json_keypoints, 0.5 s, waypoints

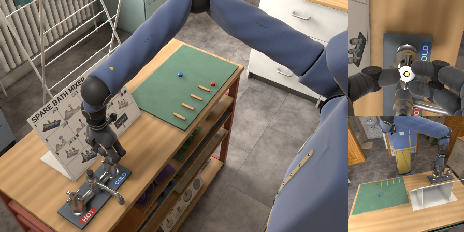R 764 137 124, 1 -3 -100, -100 7 -1, 12, tips 0 -19 159, 15 16 160, -15 15 160. Base. Camera 175 694 1192, 33 -58 -74, -88 -48 -1
{"arm": {"points": [763.3, 140.2, 244.2, 780.1, 136.0, 124.5, 748.5, 138.1, 124.1], "thumb": [0.0, -19.0, 158.9], "index": [15.2, 15.7, 160.3], "middle": [-15.2, 14.7, 159.6]}, "base": [0.0, 0.0, 0.000]}

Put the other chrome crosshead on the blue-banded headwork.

{"arm": {"points": [762.4, 140.2, 233.5, 773.6, 136.5, 113.7, 753.6, 137.8, 113.4], "thumb": [0.0, -11.9, 154.8], "index": [15.2, 9.0, 157.3], "middle": [-15.2, 9.9, 157.0]}}
